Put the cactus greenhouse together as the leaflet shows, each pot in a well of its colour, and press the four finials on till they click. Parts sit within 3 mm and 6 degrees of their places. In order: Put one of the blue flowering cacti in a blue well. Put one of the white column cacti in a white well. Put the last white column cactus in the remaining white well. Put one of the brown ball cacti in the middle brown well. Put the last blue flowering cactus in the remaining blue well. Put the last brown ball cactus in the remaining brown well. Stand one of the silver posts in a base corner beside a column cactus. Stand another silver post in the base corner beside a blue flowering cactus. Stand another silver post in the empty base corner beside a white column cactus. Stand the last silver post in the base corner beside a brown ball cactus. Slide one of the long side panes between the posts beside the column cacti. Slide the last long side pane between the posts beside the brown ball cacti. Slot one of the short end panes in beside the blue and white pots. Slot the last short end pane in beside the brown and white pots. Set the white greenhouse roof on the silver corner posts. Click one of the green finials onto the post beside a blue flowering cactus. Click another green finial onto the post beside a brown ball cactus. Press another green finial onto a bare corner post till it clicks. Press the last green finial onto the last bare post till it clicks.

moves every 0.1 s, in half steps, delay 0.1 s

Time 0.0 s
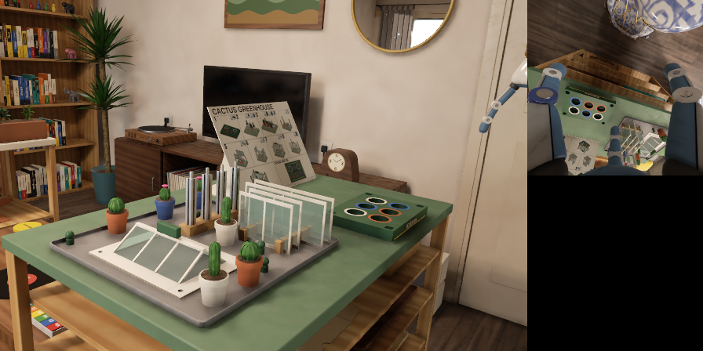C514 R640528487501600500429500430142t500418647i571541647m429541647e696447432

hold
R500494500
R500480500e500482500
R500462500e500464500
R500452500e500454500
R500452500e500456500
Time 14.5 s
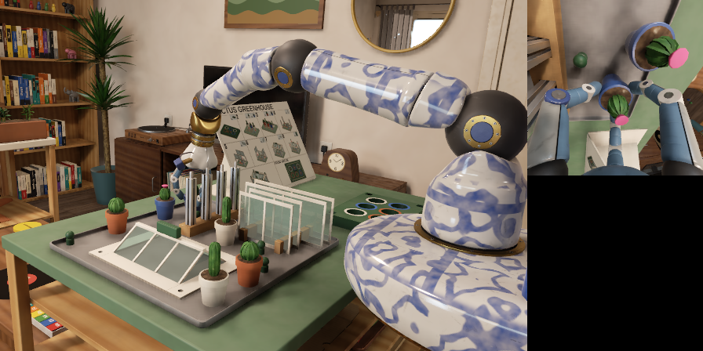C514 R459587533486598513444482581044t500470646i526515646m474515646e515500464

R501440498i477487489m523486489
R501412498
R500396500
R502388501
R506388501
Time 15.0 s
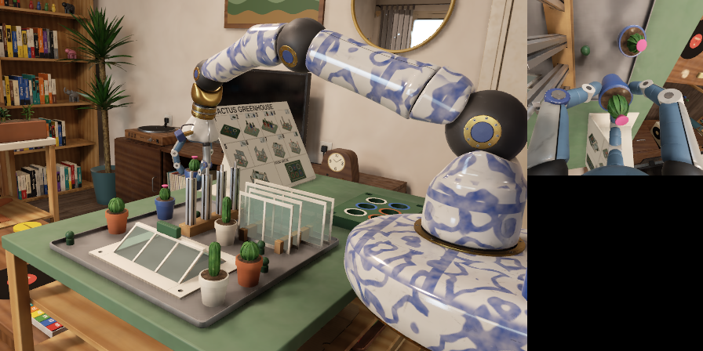C514 R459565533486598513444481581044t500470646i526515646m474515646e518489462

R527396501500500500500
R552410506e523438483
R579440511
R596470513
R607488515
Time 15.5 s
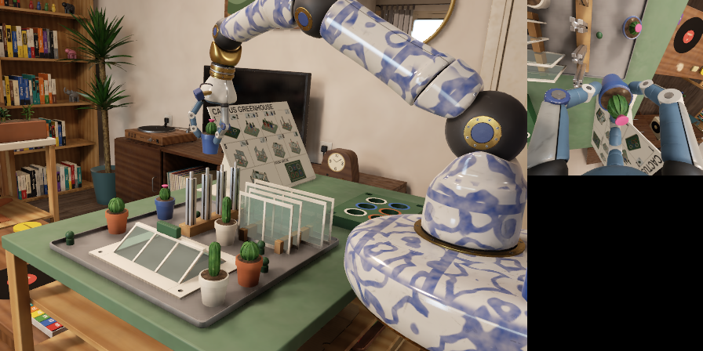C514 R475546535485598513444481581044t500470646i526515646m474515646e525472458

R611496515
R612498513
R610498512499502497500
R611498515
R611500515
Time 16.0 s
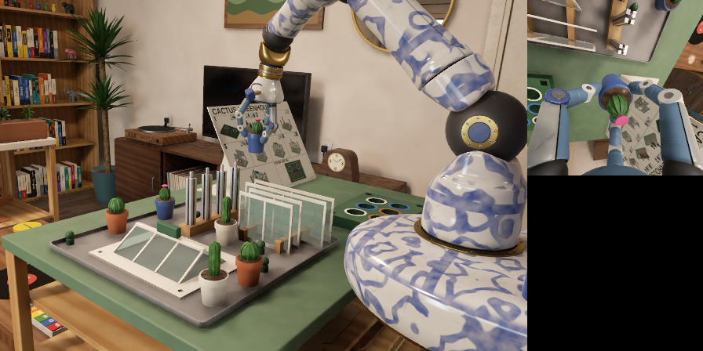C514 R504546539486598513445481581044t500470646i526515646m474515646e538459457

R611500515
R609498514
R609502514
R609508514500502500500
R607520515e530496520
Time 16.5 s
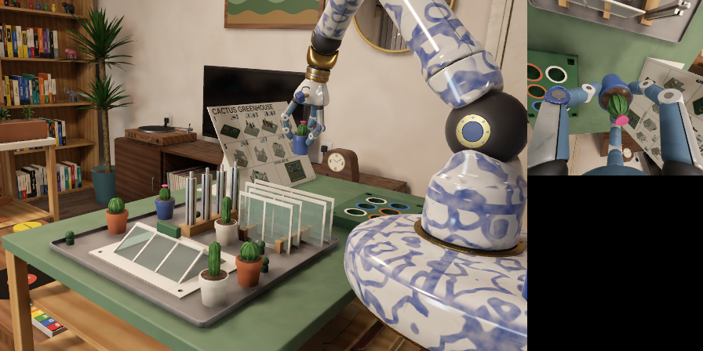C514 R534547543486598513445481581044t500470646i526515646m474515646e550454460

R602534515
R596550513
R593560511
R588566511
R584568511501502498500
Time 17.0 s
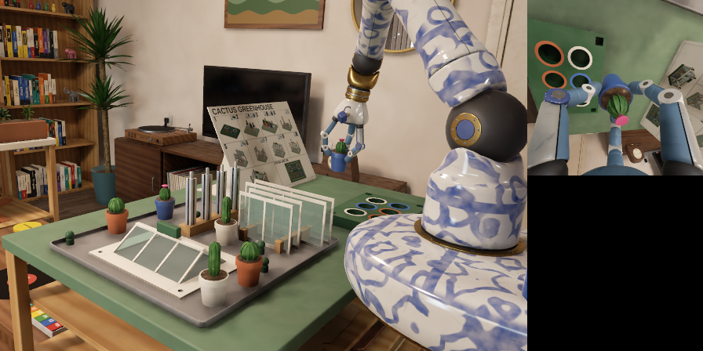C514 R559560546486598513445481582044t500470646i526515646m474515646e558457469

R582570510
R577568510
R561560507
R541550505
R518528501
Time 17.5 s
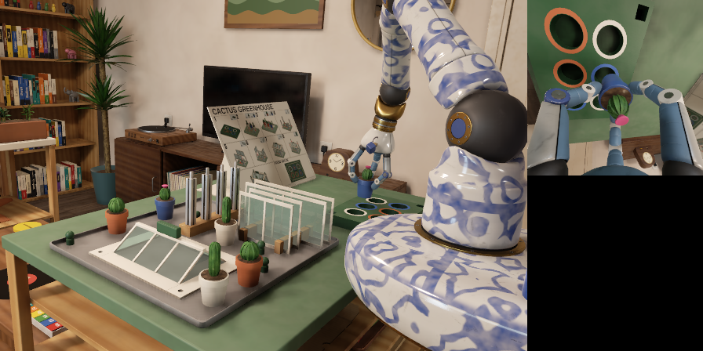C514 R576578548486598513446481582044t500470646i526515646m474515646e566465480

R506508501
hold
hold
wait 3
R498498499
hold
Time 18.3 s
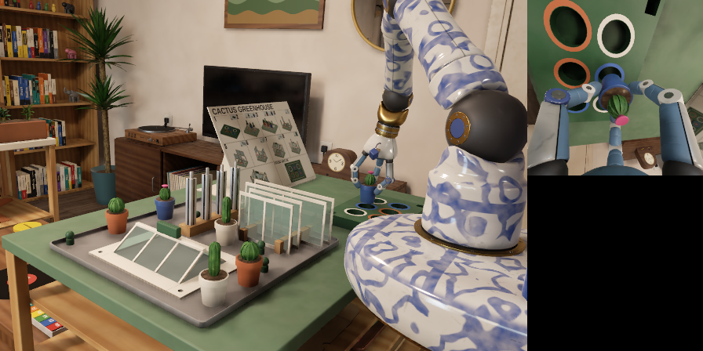C514 R577579548486598514446481582044t500470646i526515646m474515646e566465480

hold
hold
R500512496
R499524493i477486489m523485488
R499532495
R499532497
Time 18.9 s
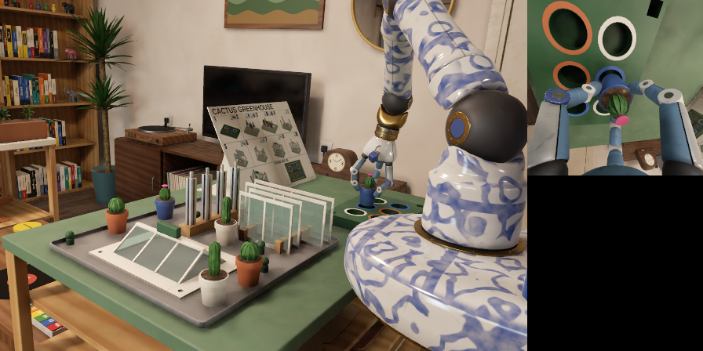C514 R577582548486598514446481582044t500470646i526515646m474515646e567467482

R501526498
R501518498
R501510498
R500502500
hold
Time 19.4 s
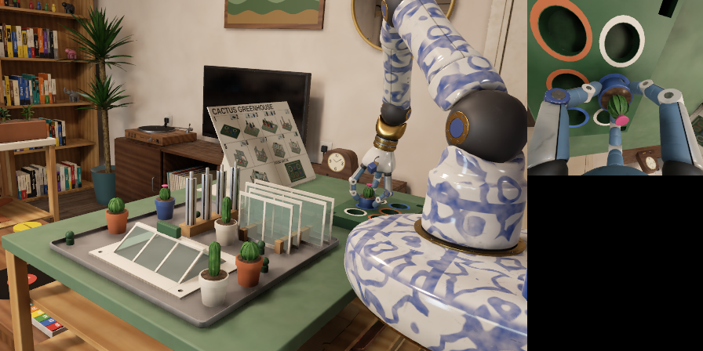C514 R577587547486598514446481582045t500470646i526515646m474515646e567469483

hold
Rt500509497i488493495m512492495
R500498500t500501500i499500500m501500500
Rt500499500i501500500m499500500
Rt500499500i501501500m499501500
Rt500498500i501501500m499501500
Rt500498500i502501500m498501500
R500496500
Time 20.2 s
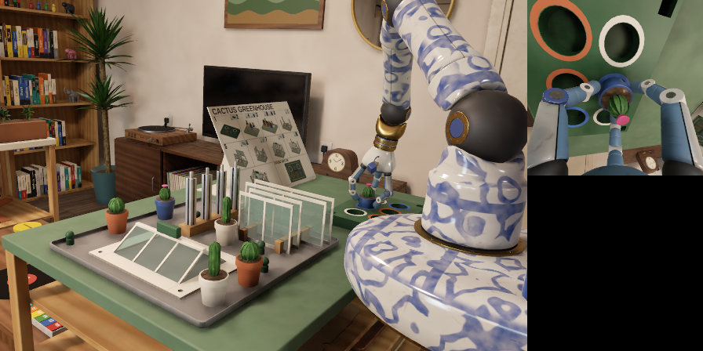C514 R577587547486598514446481582051t500467646i529517646m471517646e567469483

R500474500t500496500i504502500m496502500
R498448499t500496500i504502500m496502500
R498428496t500496500e486466469
R489420491498498499500
R458436474498496496500
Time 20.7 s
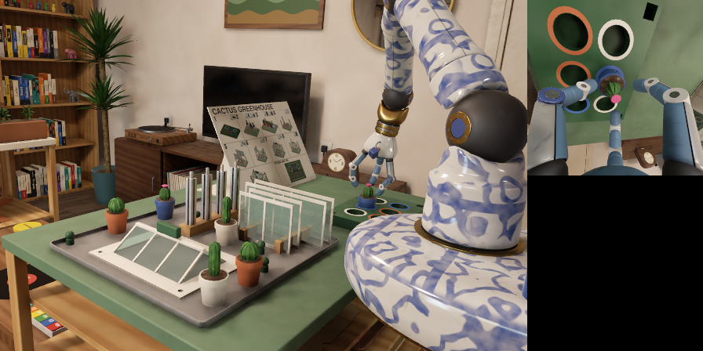C514 R575571546487598513445481582061t500461646i533519646m467519646e565462477

R429458455498492496500
R412472445496490495500
R408478443496490495500
R406484442496490495500
R406486442496490495500
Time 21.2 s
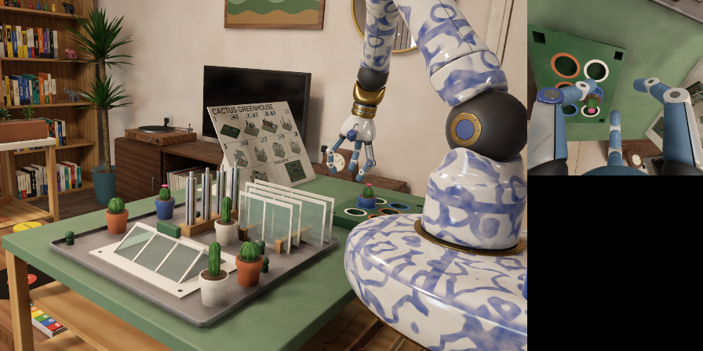C514 R554565533490599511439485577061t500461646i533519646m467519646e555453462

R407488440496490495500
R407492440496488495500
R406494442496488495500e459496456
R406496442496490495500
R407500440496490495500
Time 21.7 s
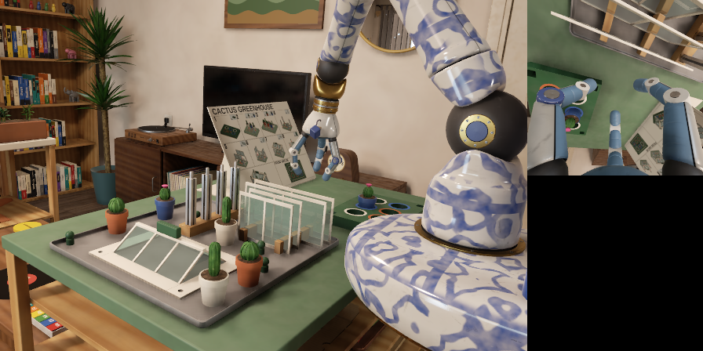C514 R527563515494600507430491571061t500461646i533519646m467519646e545450450

R407502440496490495500
R408502443496488495500
R406504442497488498500
R407506440497490498500
R407506440495490497500
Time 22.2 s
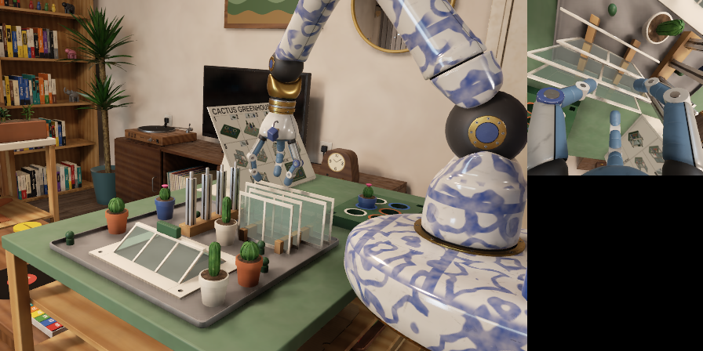C514 R502564500497600503423496564061t500461646i533519646m467519646e536452441

R409508441496490495500
R412510445498490496500e458526474
R427516454497492498500e462526478
R446520465496494500500
R473514482
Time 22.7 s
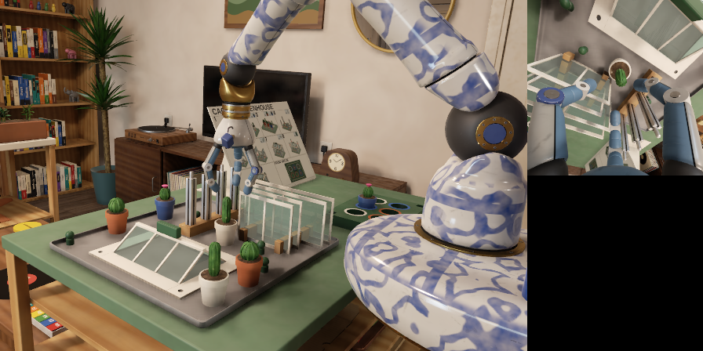C514 R484568488501600500419500558061t500461646i533519646m467519646e525459436

R491504495
hold
hold
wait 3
R502500501
hold
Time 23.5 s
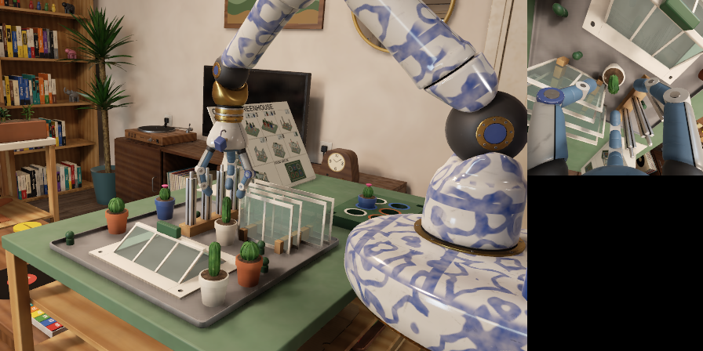C514 R483568488500600500419500558061t500461646i533519646m467519646e525459436

hold
hold
R504526500500498500500
R506552501
R503570502
R500574500
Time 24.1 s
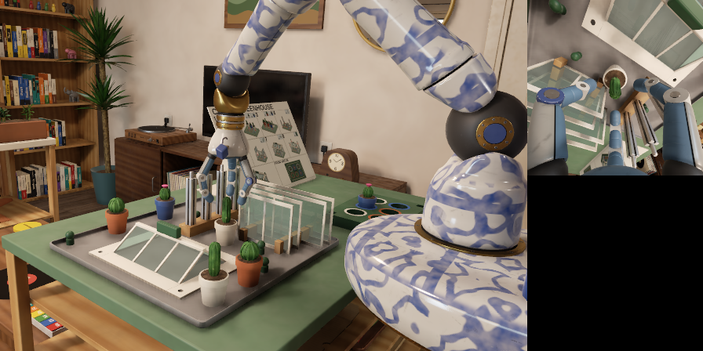C514 R484576488500600500418500558061t500461646i533519646m467519646e522463438

R500560500
R500540500
R502520501
hold
hold
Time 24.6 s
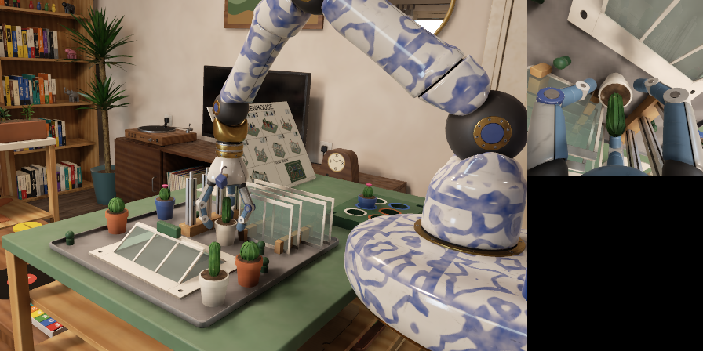C514 R484587488500600500418500557061t500461646i533519646m467519646e519468441

hold
R498500499t500505500i496498500m504498500
R498502499t500510500
Rt500504500i496498500m504498500
Rt500504500i496498500m504498500
Rt500499500i496498500m504498500
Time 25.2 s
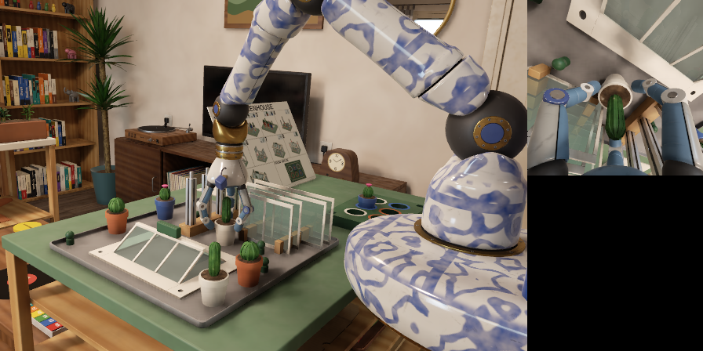C514 R484588488500600500418500557051t500467646i529517646m471517646e519468441

Ri496498500m504498500
Rt500510497i488493496m512493496
R502494501t500522492i475485488m524486488
R502472501t500528487i468481480m531482480
R500442500t500525489i471483483m528483483
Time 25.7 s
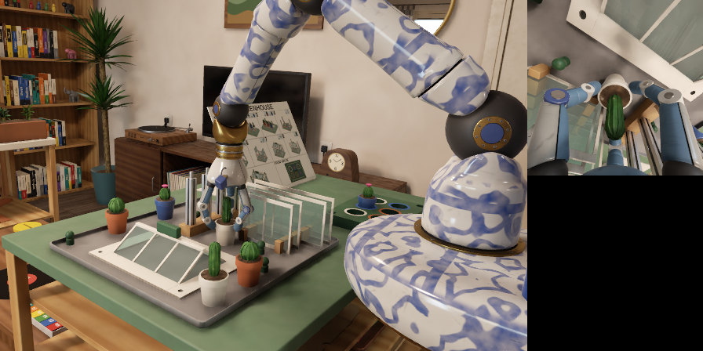C514 R484587488500600500418500557044t500470646i526515646m475515646e520467441

R501414498t500522491i473485486m525485487
R502398501t500521492i475485487m524485488
R509392505t500520492m523486488e536456472
R520398514t500519492i477486488
R544424532501502498500t500519493m522487489
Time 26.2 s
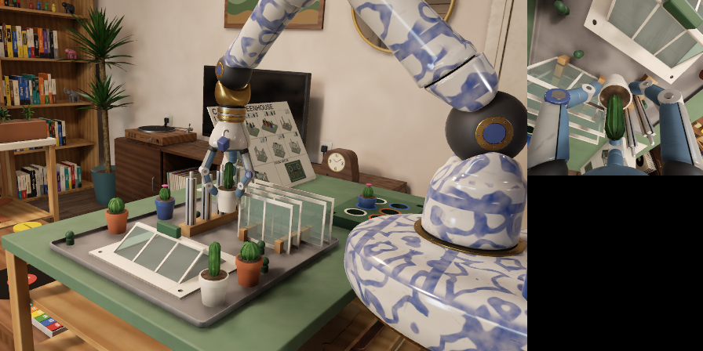C514 R485563489499600500418500557043t500470646i526515646m475515645e529455434

R570452551501504498500i477487489
R584476562499506497500t500518493
R588492564
R588498564500504500500
R588500564500506500500
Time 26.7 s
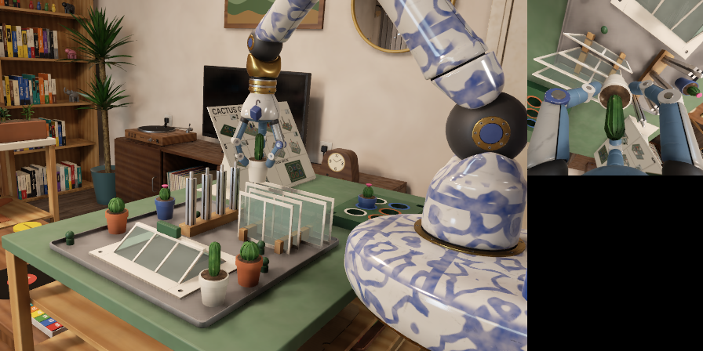C514 R507554504500600500420500561044t500470646i526515646m475515646e539451441

R588500564500506500500i478487489m521487490
R588500564501504498500
R590498565501504498500
R590498565501506498500e515510538
R588498564500506500500e516512541
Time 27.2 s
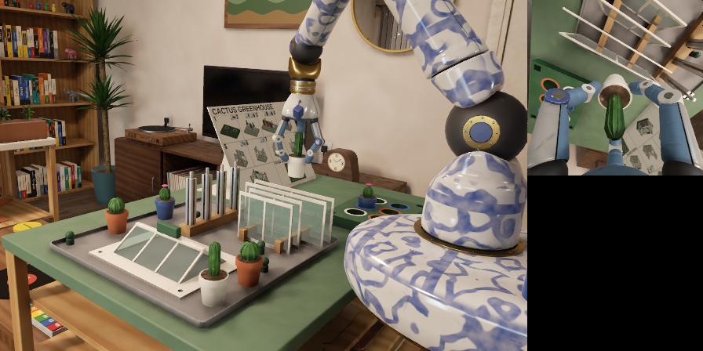C514 R528554520500600500423500564044t500470646i526515646m475515646e544452452

R587500561500504500500e521514544
R588500564503506499500
R590498565503506499500
R589498562500504500500
R589498562500504500500
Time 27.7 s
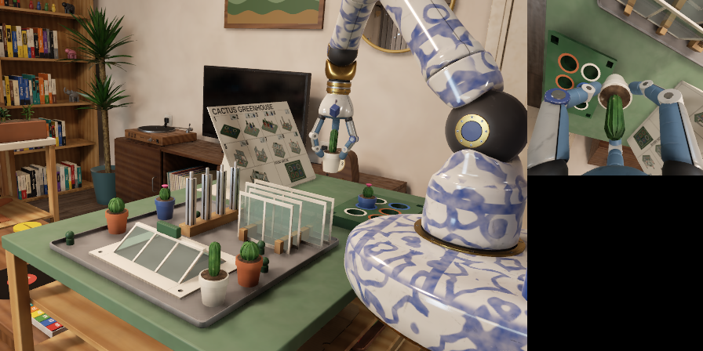C514 R552554537500600500426500568044t500470646i526515646m475515646e551456465

R588500564501506498500
R588500564503506499500
R588500564503504499500
R587504561502504501500
R579526554500504500500e536552555
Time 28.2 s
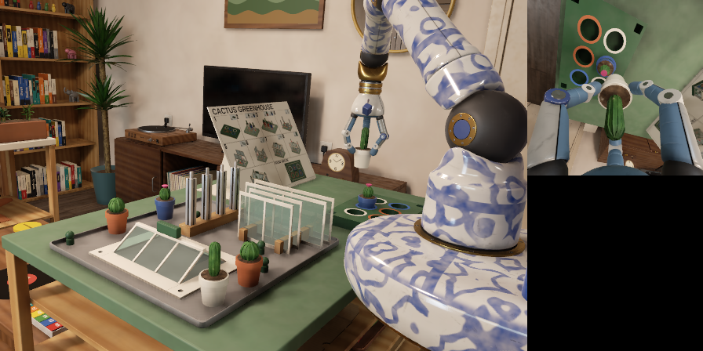C514 R575554554500600500429500571044t500470646i526515646m475515646e562466480

R567550548501504498500
R540576530
R516592512
R502584501
R497564501m521488490
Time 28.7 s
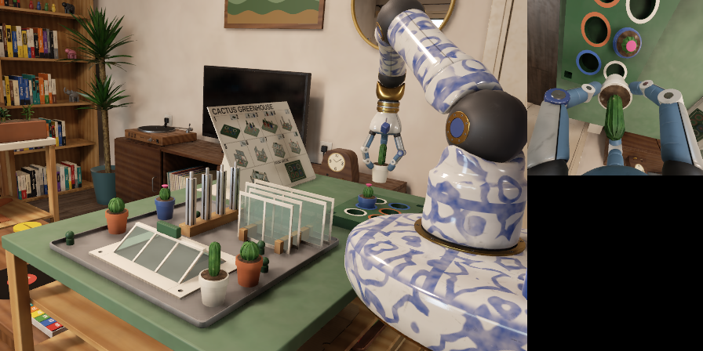C514 R587571562500600499431501572044t500470646i526515646m475515646e567479490

R498534499502500501500
R498510499
hold
hold
hold
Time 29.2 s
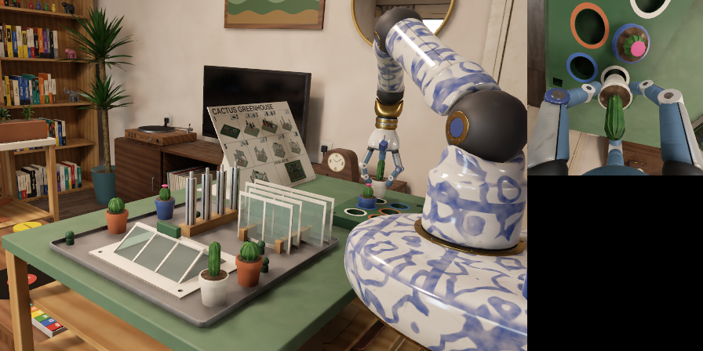C514 R587578562500600500431500572044t500470646i526515646m475515646e567481491

hold
R498514499
R498528499
R500534500
R500530500
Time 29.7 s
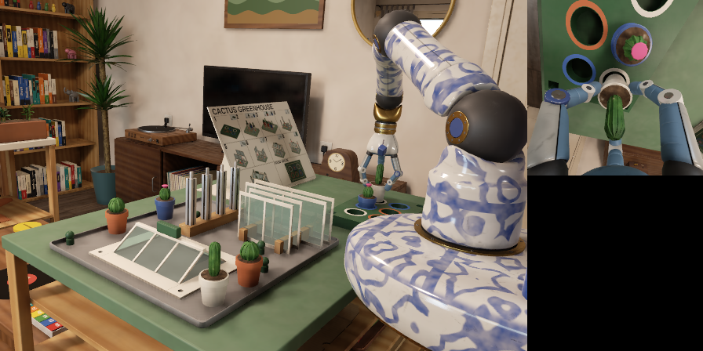C514 R587583562500600500431500572044t500470646i526515646m475515646e567483492

R501526498
R501518498
R500508500
R500502500
hold
